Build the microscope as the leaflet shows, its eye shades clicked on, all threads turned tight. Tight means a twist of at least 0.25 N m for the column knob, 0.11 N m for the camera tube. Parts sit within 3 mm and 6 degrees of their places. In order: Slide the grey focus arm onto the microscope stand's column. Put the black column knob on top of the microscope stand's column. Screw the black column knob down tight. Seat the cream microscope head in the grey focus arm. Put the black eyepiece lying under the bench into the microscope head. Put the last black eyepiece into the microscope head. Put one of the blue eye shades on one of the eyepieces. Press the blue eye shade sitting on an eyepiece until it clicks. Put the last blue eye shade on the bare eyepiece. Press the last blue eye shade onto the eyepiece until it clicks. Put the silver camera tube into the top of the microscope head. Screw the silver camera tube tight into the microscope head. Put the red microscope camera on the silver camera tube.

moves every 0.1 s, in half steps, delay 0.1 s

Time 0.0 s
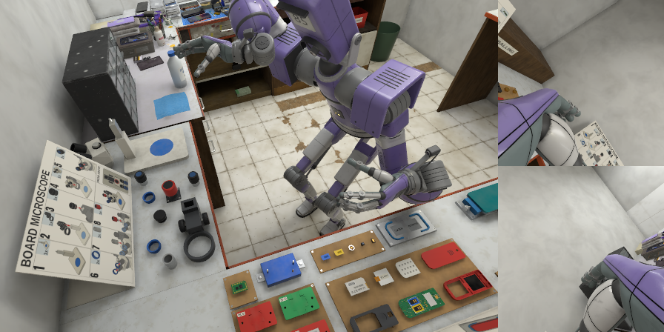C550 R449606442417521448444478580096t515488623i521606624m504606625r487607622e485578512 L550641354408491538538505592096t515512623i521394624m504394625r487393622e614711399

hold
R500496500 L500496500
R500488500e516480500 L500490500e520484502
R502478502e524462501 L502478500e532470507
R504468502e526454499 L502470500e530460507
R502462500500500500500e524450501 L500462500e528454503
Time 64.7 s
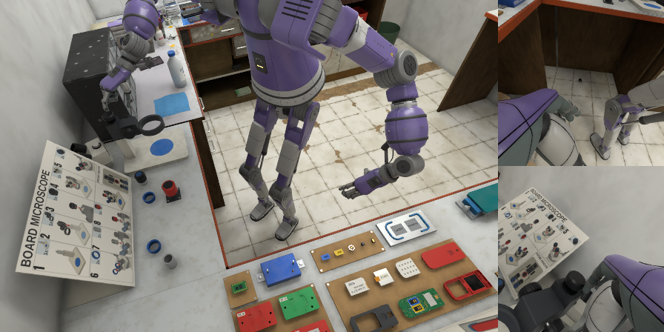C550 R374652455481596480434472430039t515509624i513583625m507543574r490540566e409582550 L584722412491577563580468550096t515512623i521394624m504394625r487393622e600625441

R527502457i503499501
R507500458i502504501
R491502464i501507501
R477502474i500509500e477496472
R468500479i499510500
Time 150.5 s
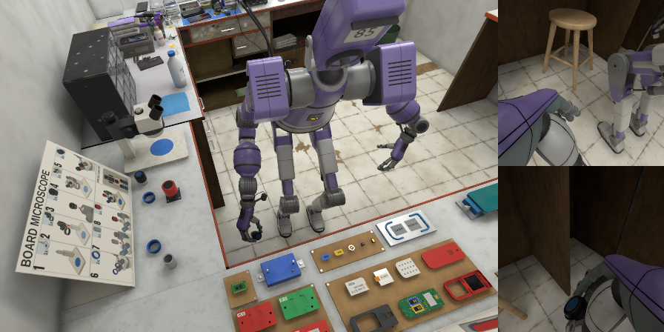C550 R487776388541588477434511426031t516522624i524568625m507567625r490543556e485694483 L641773485446577533513469594096t515512623i521394624m504394625r487393622e622680507

R500460500e502466504 L500460500e500462506
R500458500e502464502 L500458500e500462506
R500458500e504464502 L500458500e500462506
R500462500e504466502 L500460500e500464504
R500456500e504464504 L500458500e500460506
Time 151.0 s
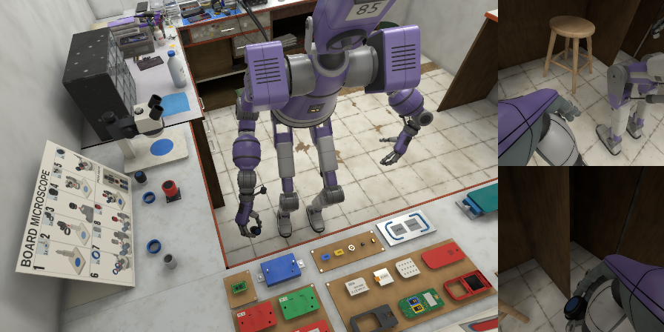C550 R487765388541588477434511426031t516522624i524568625m507567625r490543556e485684484 L641762485446577533513469594096t515512623i521394624m504394625r487393622e622670508

R500458500e502464504 L500460500e500462506
R500460500e502466502 L500460500e500462506
R500462500e504466502 L500460500e500462504
R500460500e506464502 L500460502e500462504
R500462500e506464500 L500462502e502462502
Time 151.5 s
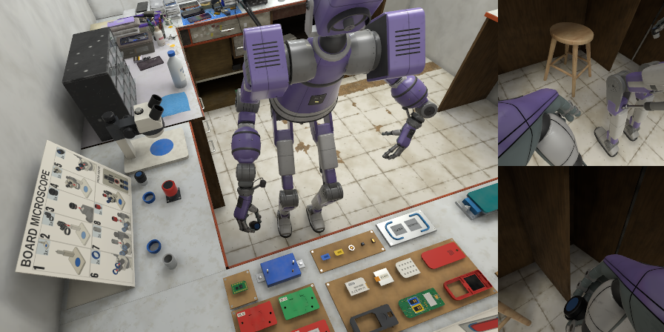C550 R487754388541588477434511426031t516522624i524568625m507567625r490543556e486675484 L641751485446577533513469594096t515512623i521394624m504394625r487393622e622660510

R500468502e504464498 L500466500e502464500
R500474502502500500500e504472498 L500474500e502472498
R500480502e506480500 L500480502e502480500
R498488502e506490502 L500486504502500500500e502486502
R500494502
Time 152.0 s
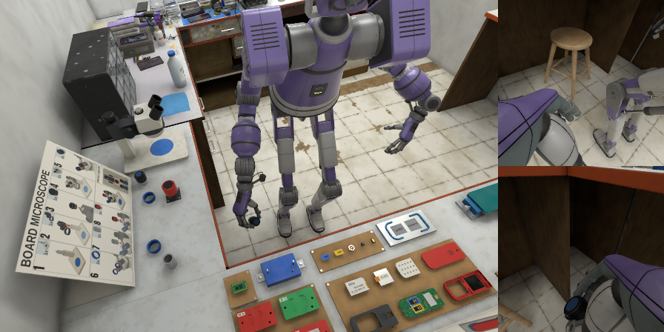C550 R487747388541588477434512426031t516522624i524568625m507567625r490543556e488668484 L641744485446577534513468594096t515512623i521394624m504394625r487393622e622653510

hold
R500498500
hold
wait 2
R500490496e506496500 L500494498e502494500
R500474494e512484498 L500480496498500500500e502480502
